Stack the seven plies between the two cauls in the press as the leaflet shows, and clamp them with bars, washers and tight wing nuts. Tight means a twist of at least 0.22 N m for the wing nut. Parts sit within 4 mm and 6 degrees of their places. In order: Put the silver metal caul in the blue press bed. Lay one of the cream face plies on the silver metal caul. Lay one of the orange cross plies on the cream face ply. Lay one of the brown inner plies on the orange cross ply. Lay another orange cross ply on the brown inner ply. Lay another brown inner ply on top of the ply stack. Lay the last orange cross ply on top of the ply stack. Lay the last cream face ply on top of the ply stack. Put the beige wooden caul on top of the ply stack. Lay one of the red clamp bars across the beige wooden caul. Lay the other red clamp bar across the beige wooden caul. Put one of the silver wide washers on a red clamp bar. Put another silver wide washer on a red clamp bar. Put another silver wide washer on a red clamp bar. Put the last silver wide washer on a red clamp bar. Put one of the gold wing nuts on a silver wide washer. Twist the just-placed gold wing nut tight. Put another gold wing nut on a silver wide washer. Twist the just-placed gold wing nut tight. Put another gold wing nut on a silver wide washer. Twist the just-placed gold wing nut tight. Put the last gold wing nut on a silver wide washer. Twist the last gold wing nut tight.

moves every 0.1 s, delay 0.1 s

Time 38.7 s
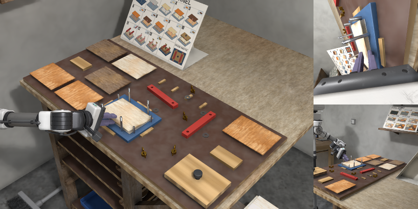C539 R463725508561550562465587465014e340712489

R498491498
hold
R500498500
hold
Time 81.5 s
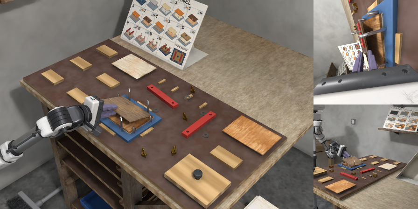C539 R465715510565537566474593474014e351742461

R500505499498500502500
R499510499496500504500
R498515499494500506500
R498518498493500507500
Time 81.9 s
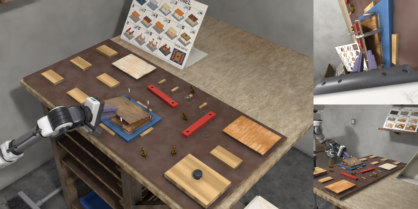C539 R464719510563543564470590469014e351741462

R497514496495500505500
R495508495497500503500
R494502494e497502495
R494498494
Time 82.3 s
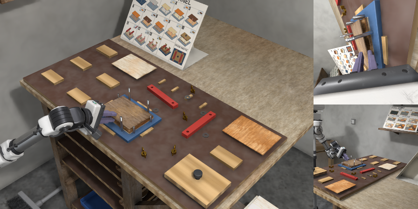C539 R463723508561550562465587464014e351741462

R496494496
R498491499
R500493500
hold
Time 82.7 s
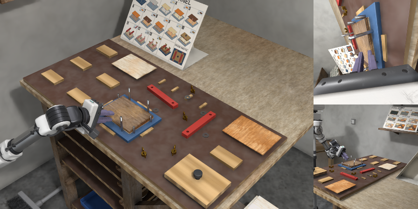C539 R461720507561550562465587464014e351741462

hold
hold
R500493500
R501483501
R503471502
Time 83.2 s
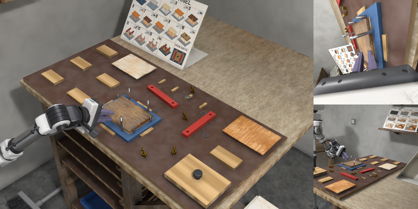C539 R461718507561550562465587464014e353741464

R506463502
R517468498500500501500
R530479495
R543491491499500501500
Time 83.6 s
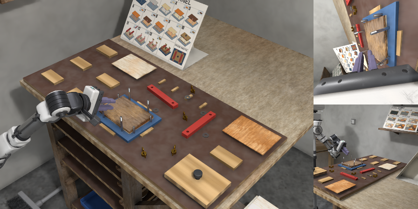C539 R465706507560550562465586464014e362736474

R550498488498500501500
R553501487499500502500
R553501487499500502500
R553501487499500501500e548480511
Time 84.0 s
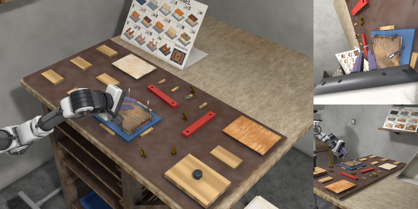C539 R488704502559553561462585462014e387727486

R553501487499500501500e547479508
R553501487499500501500e547479503
R554501487499500501500
R554501487499500501500
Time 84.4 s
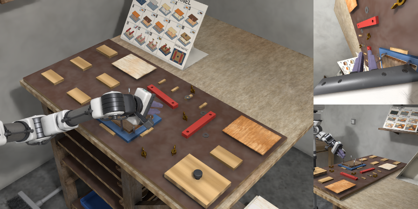C539 R510704497558556560461583460014e407718488

R553501487498500501500
R553502487498501501500
R553501488499501501500
R553501488499500501500
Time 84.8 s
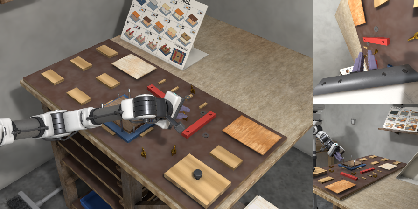C539 R533704491557559558459581458014e426709483

R553501488499500501500
R554502488499501502500
R553502489
R550506490499500501500e535472471
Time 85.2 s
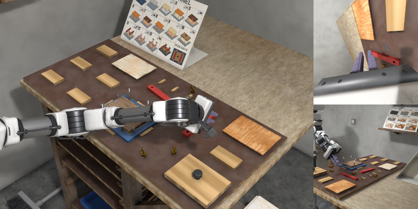C539 R553704486555561557457579456014e439701476

R545513491499500501500e531475470
R533523494
R519530497
R508529500
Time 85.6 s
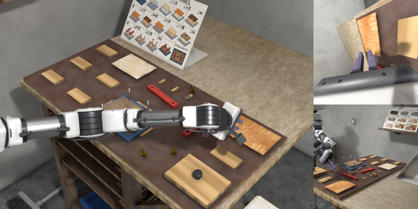C539 R573711481554563556456578455014e453692461

R502522502
R500513502
hold
hold
